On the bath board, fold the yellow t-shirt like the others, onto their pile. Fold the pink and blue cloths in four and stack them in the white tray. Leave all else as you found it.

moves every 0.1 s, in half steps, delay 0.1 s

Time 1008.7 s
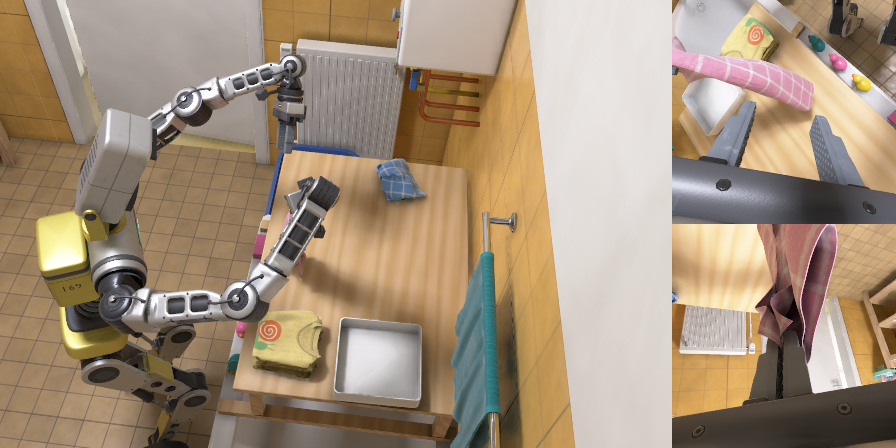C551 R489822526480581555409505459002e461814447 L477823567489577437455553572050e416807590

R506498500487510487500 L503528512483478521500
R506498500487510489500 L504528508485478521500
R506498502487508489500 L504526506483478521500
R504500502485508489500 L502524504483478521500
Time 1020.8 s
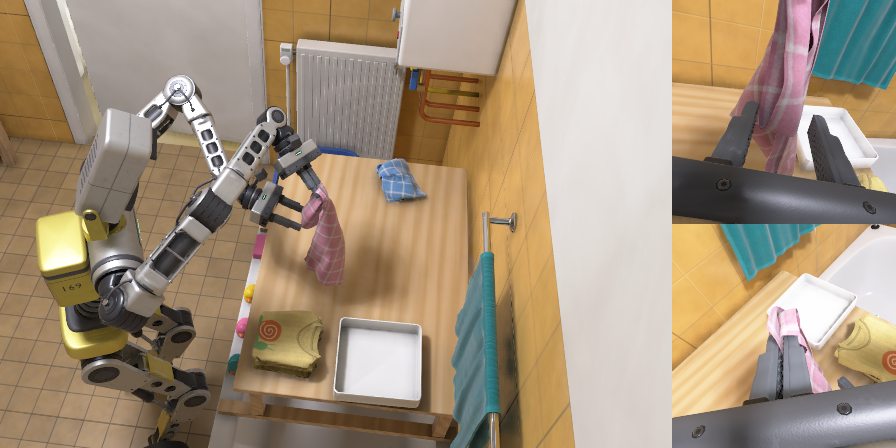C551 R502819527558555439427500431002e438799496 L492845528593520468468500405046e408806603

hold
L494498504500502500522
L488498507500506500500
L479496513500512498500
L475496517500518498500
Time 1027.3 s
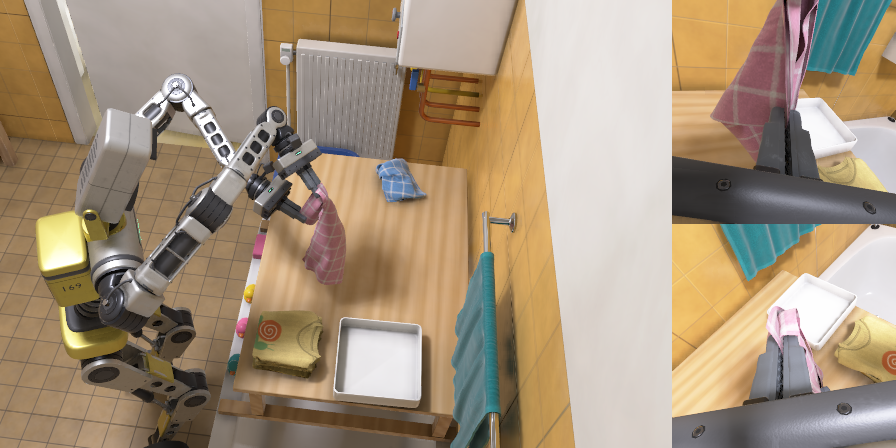C551 R502819527558555440427500431002e438799496 L493844528584520450449500414002e404810609

R506486494518498503500 L503484514518502501500
R508484494524498503500 L505480518522504501500
R508482494526498504500 L505478520524504503500
R508484496524496503500 L505476520526504504500
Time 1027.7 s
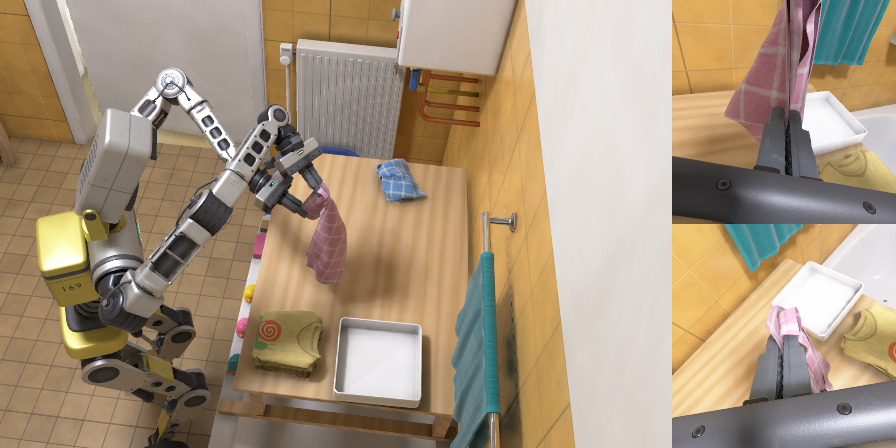C551 R504817526557564449428509431002e440795490 L494841531583527451447511416002e400799605

R508484496524498503500 L505474518526502504500
R508484494526498502500 L505474520526502504500
R508486494526498502500 L505474520524504503500
R508486496526498502500 L505474518524504503500
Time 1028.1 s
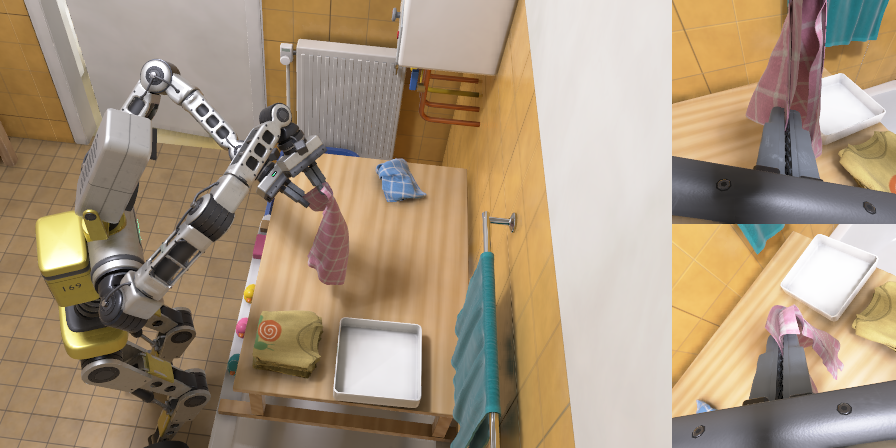C551 R505813525557574464429522433002e442792483 L495835536581539456444527421002e394785596

R508486498526498502500 L507474520524504503500
R508488496526498502500 L507472520526502502500
R506488496524498501500 L505470518526504502500
R508488496524498501500 L505470516524504503500e486476461
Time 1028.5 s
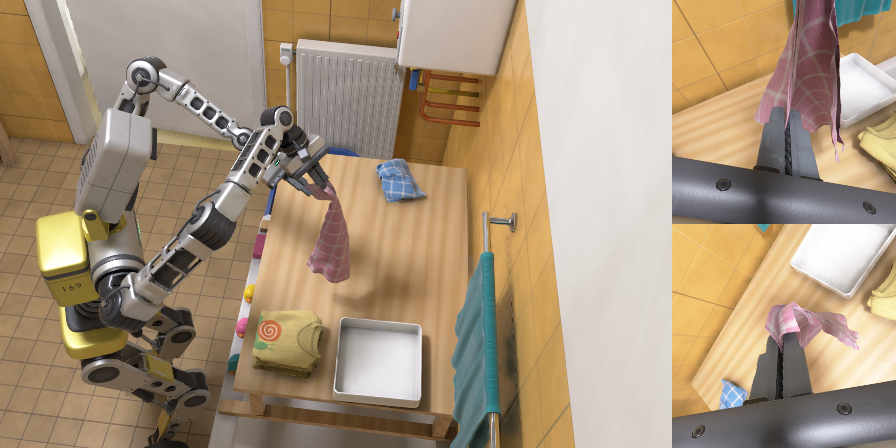C551 R507811524556580478430532436002e443790475 L496829540580546461442538428002e390776584

R508490500526498502500 L507470516524504503500e491486475
R508490500526498500500 L507472518524502503500e495490480
R508490500526498500500 L507470516526502504500e495490480
R506490500526498500500 L505468516526502504500e497492482
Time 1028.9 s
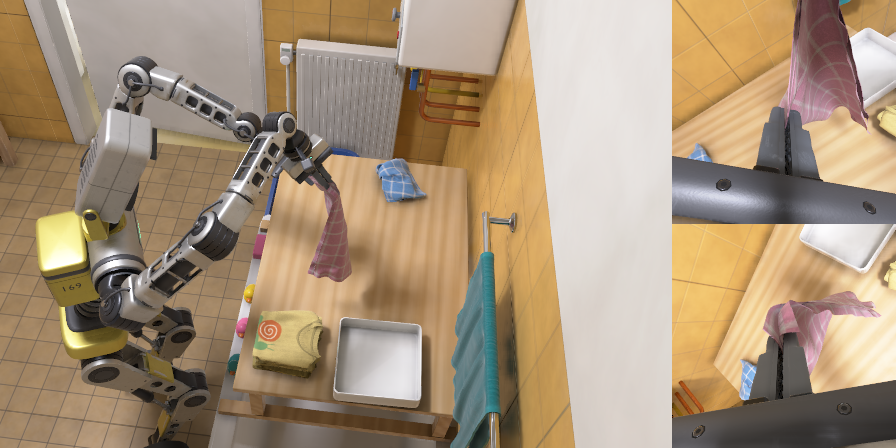C551 R509808524557582494431543443002e445789467 L498823543577555468439549437002e388774579

R506490500524500501500 L507468514524504503500e499494482
R508490500524500501500 L507466514524504503500e503498484
R508492502526500500500 L507466514524504503500e505500488
R508492502526500500500 L505466512524504503500e508502492
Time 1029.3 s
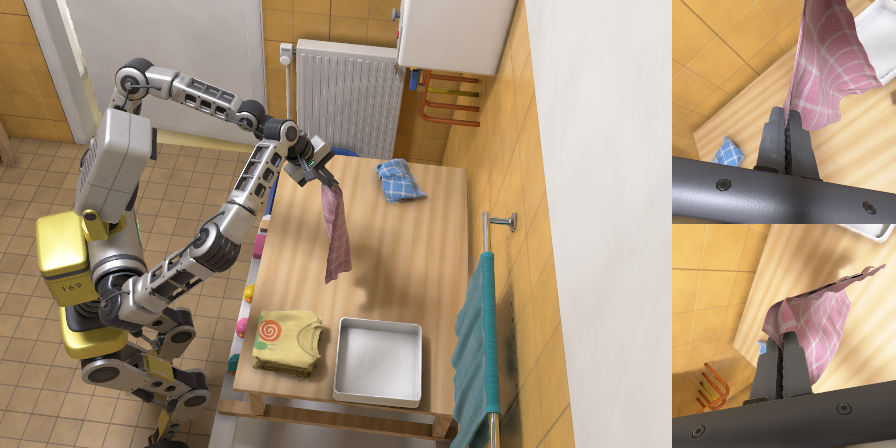C551 R510806524556582510431553451002e447789460 L499816547575562477437558449002e388773576

R506490502526500500500 L507468512524504503500e512504495
R506492504524500499500 L507466512524504503500e514506495
R508492504524500499500 L507466510524504505500e518508493
R508494504524500499500 L507466510524502505500e519508491
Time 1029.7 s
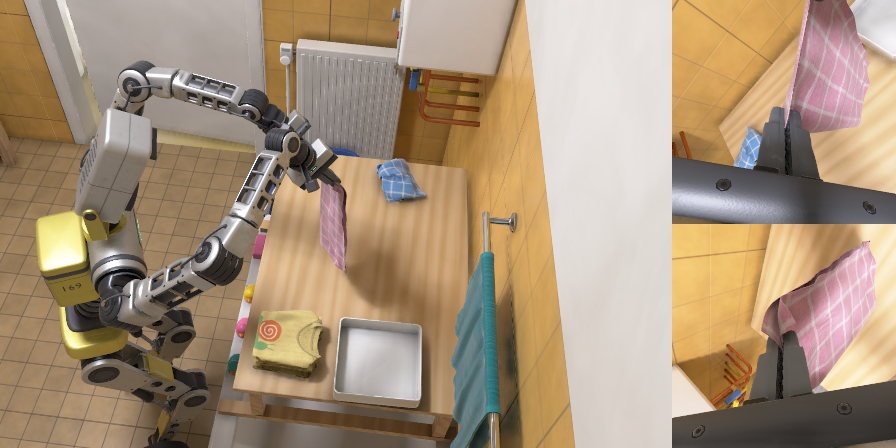C551 R511804525557579525431562462002e449791453 L501809549573567486434564461002e391774575

R506494504520500499500 L506472508520502503500e516506493
R504494504514502499500 L504482506514502501500e510506495
R502496502508502498500 L502490504508502500500e506504496
hold
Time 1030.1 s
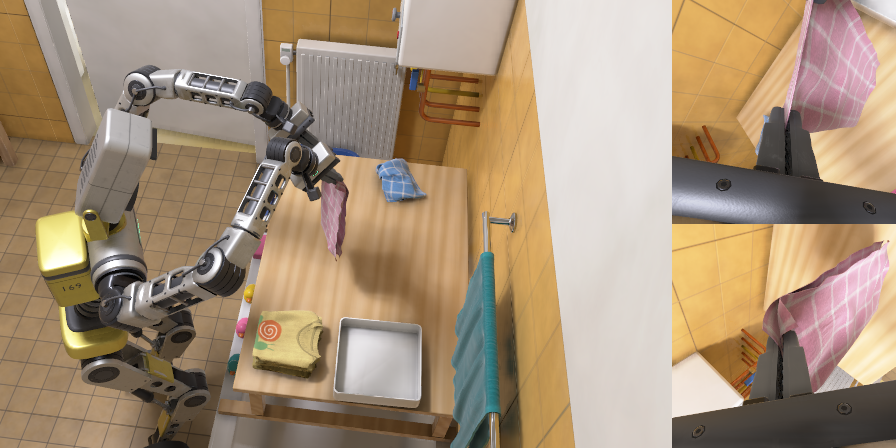C551 R512803526557574535431567471002e450792449 L502804551571570494432567471002e394776573

hold
hold
hold
hold
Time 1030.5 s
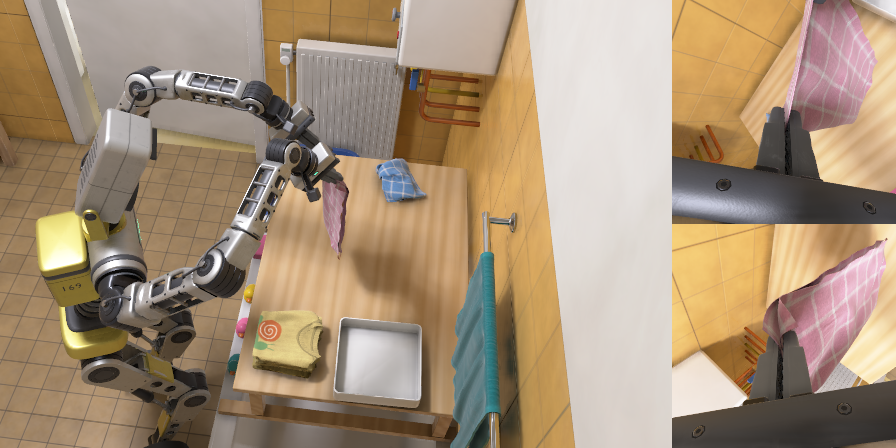C551 R512803526558574535432567471002e450792449 L502803551571570494431567472002e394776573

hold
hold
hold
hold
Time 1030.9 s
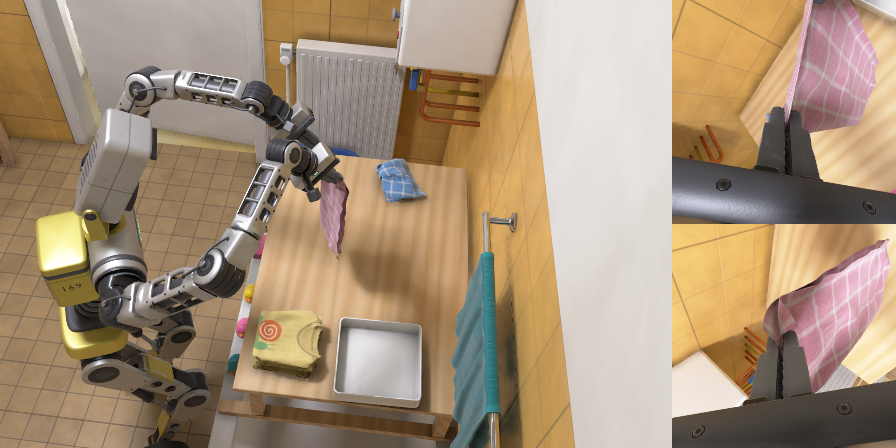C551 R512803526558574535432567471002e450792449 L502803551571570494431567472002e394776573

hold
hold
hold
hold
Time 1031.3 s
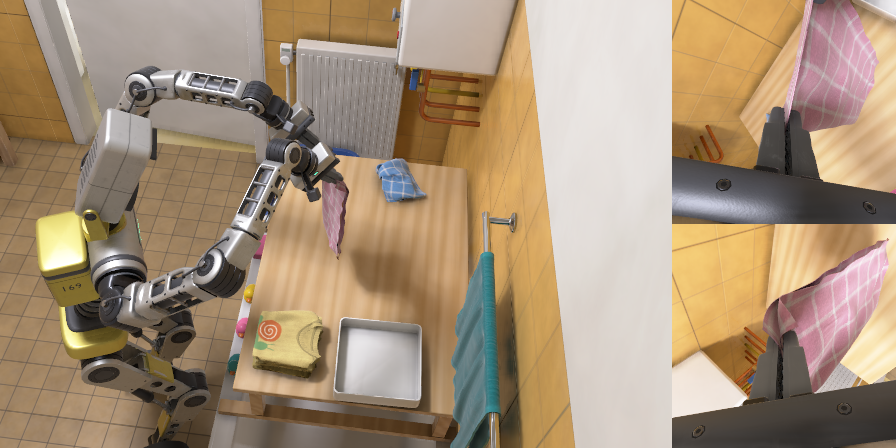C551 R512803526558574535432567471002e450792449 L502803551571570494431567472002e394776573

hold
hold
hold
hold
hold
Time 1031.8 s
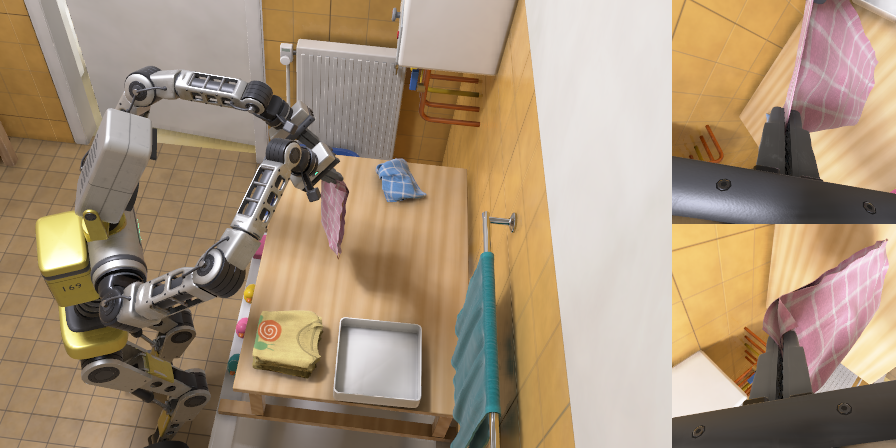C551 R512803526558574535432567471002e450792449 L502803551571570494431567472002e394776573

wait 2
B500500498
B500500490
B500500476
B500500461
R502500494 L500500496 B500500448
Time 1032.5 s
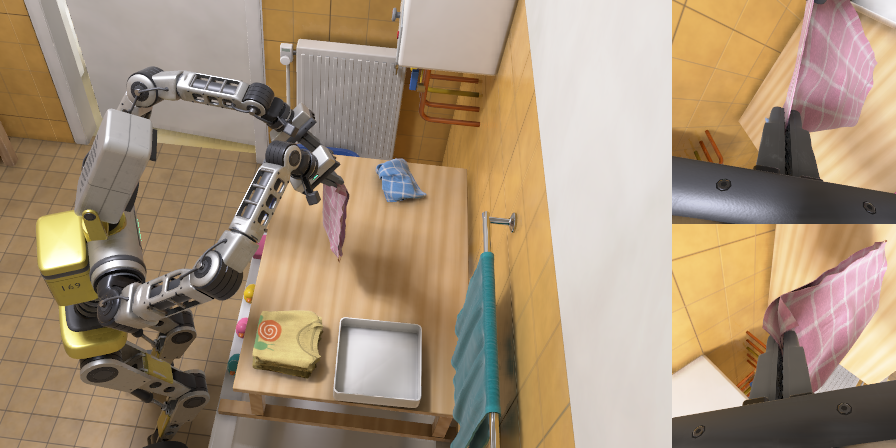C551 R513803519559574532430567474002e446792443 L504803544571570490430567475002e399776571

B500500438
L500498498 B500500431
B500500427
R500500498 B500500427
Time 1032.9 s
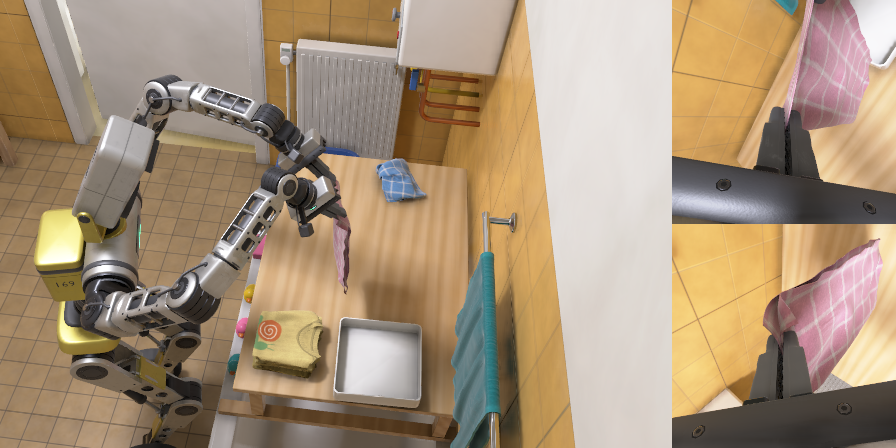C551 R513803486565574519426567490002e432792427 L510803512567570476426567490002e412776562

B500500430
B500500437
B500500447
B500500459
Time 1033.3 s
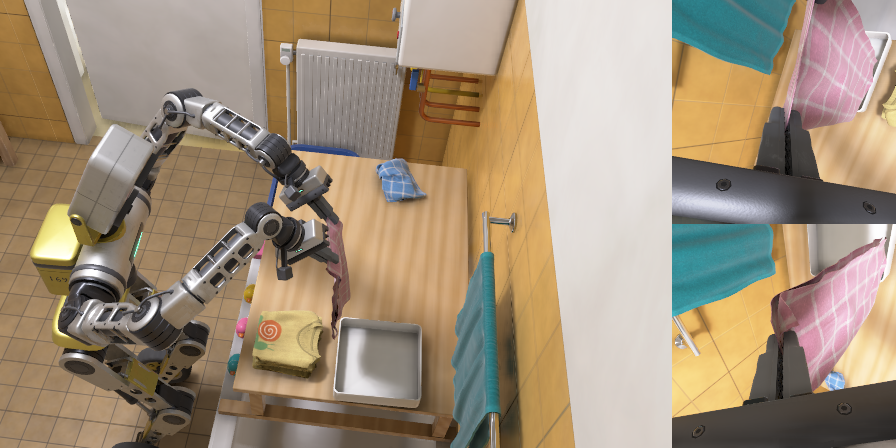C551 R508803460567574508426567503002e417793415 L509803486562570465426567503002e422776552

R500500502 L500500504 B500500473
B500500488
R502500504 L502500506
hold
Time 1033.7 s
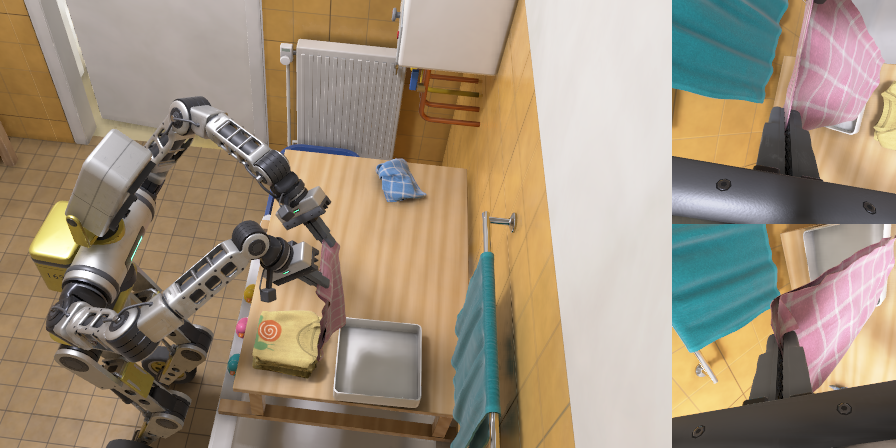C551 R505803450567574503426567508002e413792413 L508803476559570460426567508002e424776549

hold
hold
R500500500
hold
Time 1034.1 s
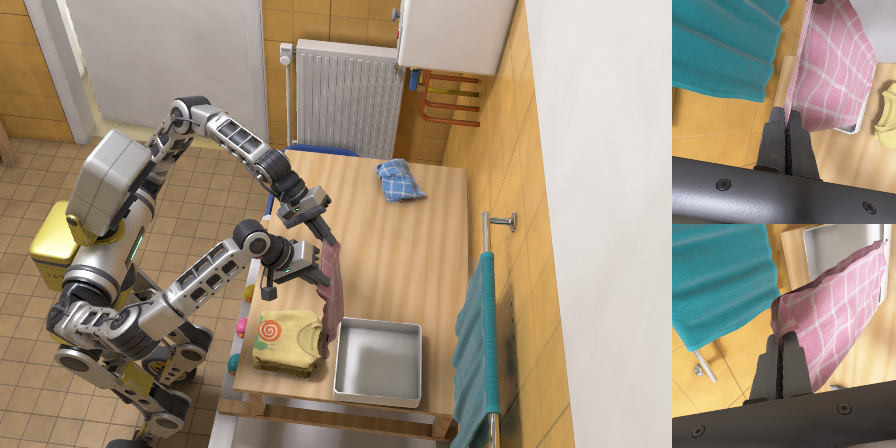C551 R505803451567574503426567508002e413792413 L508803477559570460426567508002e424776549

R500500500
L500500500
R500510500e500510500 L500510500e500510500
R500526500e500526500 L500526500e500526500
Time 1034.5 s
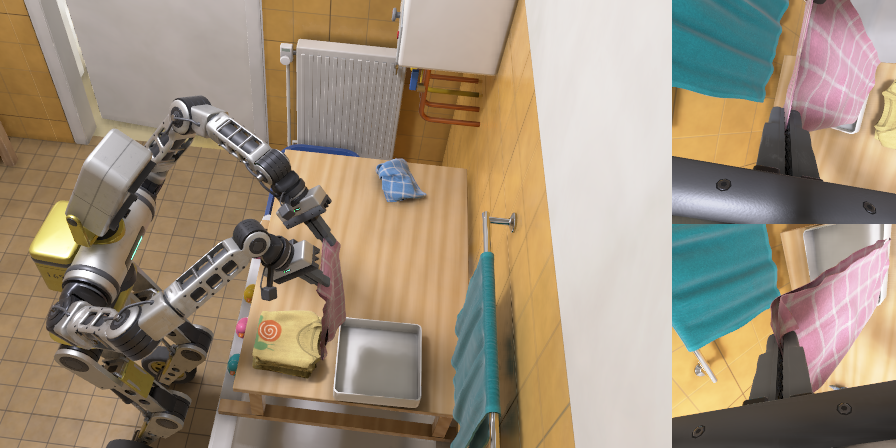C551 R505803451567574503426567508002e413793413 L508803477559570460426567508002e424776549

R500542498e500540498 L500542500e500538500
R500550498e500546496 L500550500e500542502
R500552500e500546496 L500552500e500542504
R500544500e500542498 L500544500e500542502
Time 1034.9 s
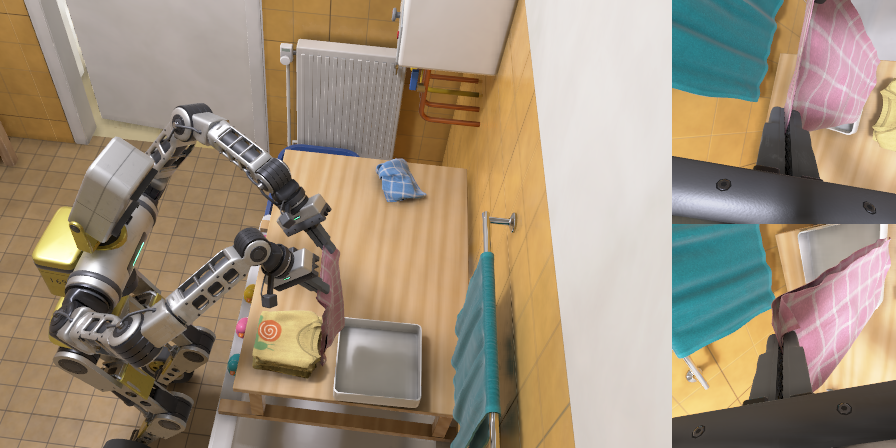C551 R505813451567574503426567508002e413802412 L508813477559570460426567508002e424785549

R500540500e500540500 L500538500e500540500
R500534500e500538504 L500532500e500540500
R500522500e500530508 L500522500e500536498
hold
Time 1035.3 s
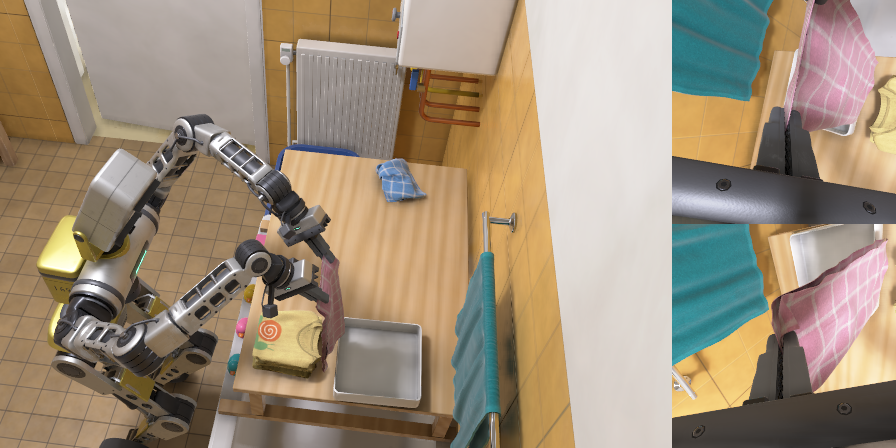C551 R505821451567574503426567508002e413810413 L508821477559570460426567508002e425793549

hold
hold
hold
hold
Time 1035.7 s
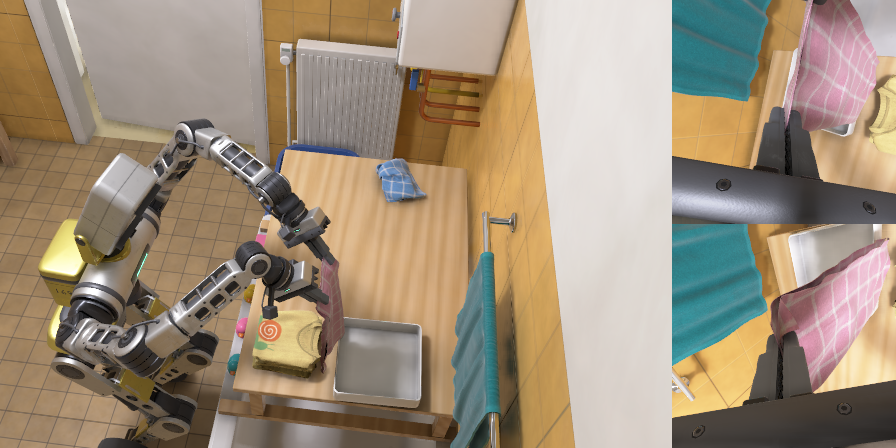C551 R505821451567574503426567508002e413810413 L508821477559570460426567508002e425794549

hold
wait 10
R500512502 L498512504
R500526506 L497524510e509504523
R499538510 L499534514e514508531
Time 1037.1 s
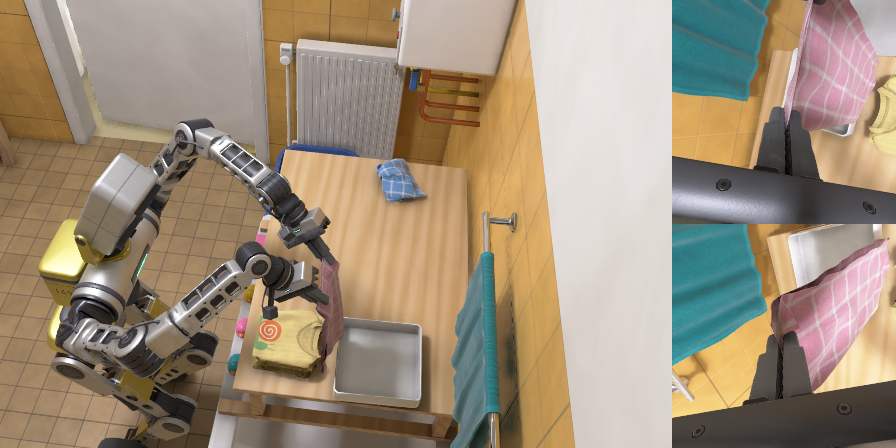C551 R505823451567574503426567508002e413811412 L508823477559570461426567508002e425794551

R501542510 L501540514e514508529
R506536504500500498500 L508534508500500498500e513508519
R516526499500500496500 L516524501500500494500e515510509
R532518496500500492500 L532516498500500492500e526518502
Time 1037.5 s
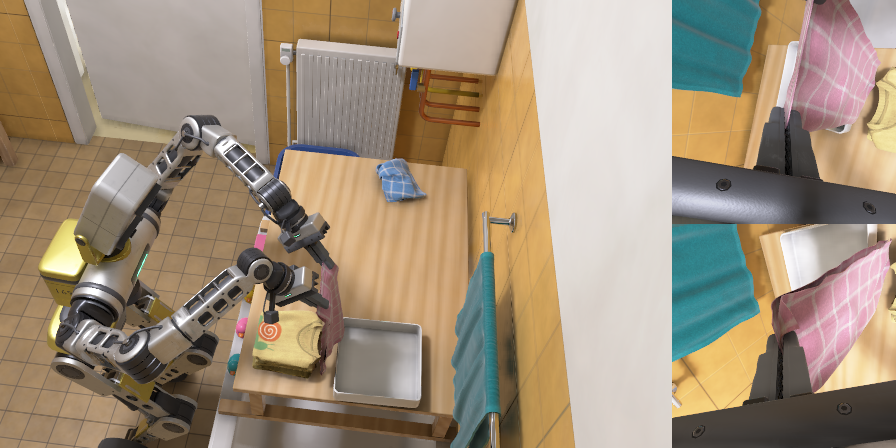C551 R506830453568573503427568508002e414813410 L509830479560569460427568508002e428796555

R549514493500502492500 L548512497498500492500e536528496
R558512493498502492500 L558512495498500492500e545538493
R562510494499500490500 L560512496499500490500e545542493
R556514493499500488500 L556514495499500490500e537536490
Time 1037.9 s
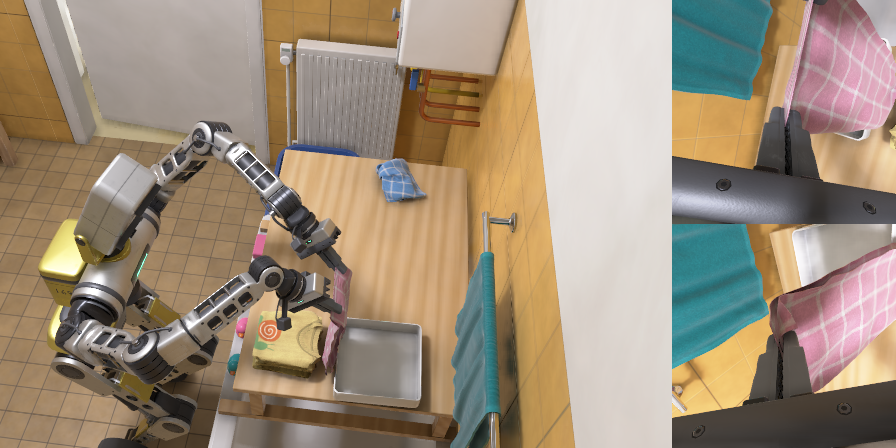C551 R516833452572569502431572508002e419817414 L519833478564566460431572508002e437803554

R549518493499500488500 L550516497499500490500
R542522495499500490500 L544522497499500488500
R540526494499500490500 L540526496499500488500e524528493
R540530494499502488500 L540530496501500490500e524532493
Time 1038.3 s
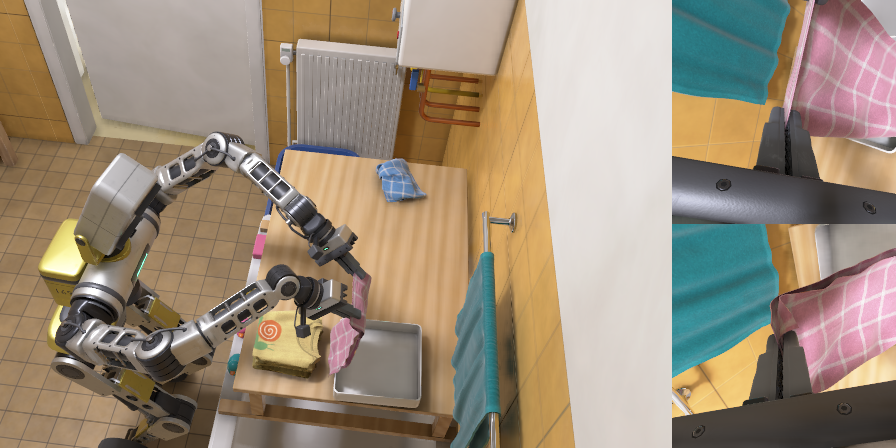C551 R526838451577563502437577507002e423821416 L529838477569560459437577507002e442809551

R540532494499502488500 L540530498499500490500
R538532494499500488500 L538532496499500488500
R538530494499500488500 L538530498499500488500e520530493
R538530494499500488500 L538530496499500486500e520532493
